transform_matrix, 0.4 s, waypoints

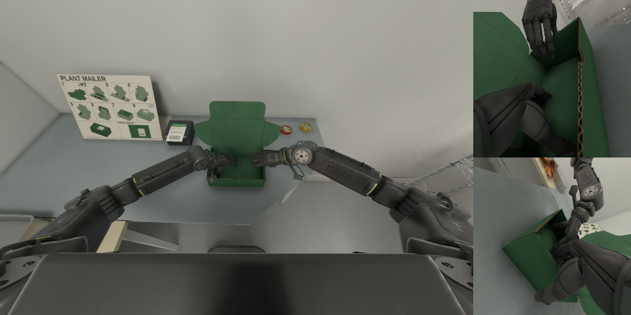R 471 -113 59, 34 9 -94, -1 100 9, 60, tips 13 4 105, 17 76 105, 3 76 106, -11 76 102, -23 77 91. L 473 46 13, 2 -2 -100, -59 81 -2, 81, tips 13 7 103, 18 -89 104, 4 -89 105, -11 -90 102, -23 -88 86. Base. Head 0 56. Camera 121 -1 637, 56 0 -83, 0 -100 0
right matrix: -0.939 -0.006 0.344 0.471 0.025 0.996 0.086 -0.113 -0.343 0.090 -0.935 0.059; gripper: 0.060; thumb: 0.013 0.004 0.105; index: 0.017 0.076 0.105; middle: 0.003 0.076 0.106; ring: -0.011 0.076 0.102; little: -0.023 0.077 0.091
left matrix: -0.809 -0.588 0.020 0.473 -0.588 0.809 -0.015 0.046 -0.007 -0.024 -1.000 0.013; gripper: 0.081; thumb: 0.013 0.007 0.103; index: 0.018 -0.089 0.104; middle: 0.004 -0.089 0.105; ring: -0.011 -0.090 0.102; little: -0.023 -0.088 0.086
base: 0.000 0.000 0.000
head: 0.001 0.977

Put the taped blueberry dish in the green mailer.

right matrix: -0.949 0.125 0.289 0.466 0.156 0.984 0.086 -0.146 -0.274 0.127 -0.953 0.118; gripper: 0.081; thumb: 0.013 -0.010 0.103; index: 0.017 0.089 0.104; middle: 0.003 0.090 0.106; ring: -0.011 0.091 0.102; little: -0.023 0.088 0.086
left matrix: -0.808 -0.588 0.005 0.472 -0.588 0.808 -0.003 0.048 -0.002 -0.005 -1.000 0.004; gripper: 0.068; thumb: 0.011 0.005 0.103; middle: 0.003 -0.082 0.107; ring: -0.010 -0.090 0.102; little: -0.023 -0.087 0.086
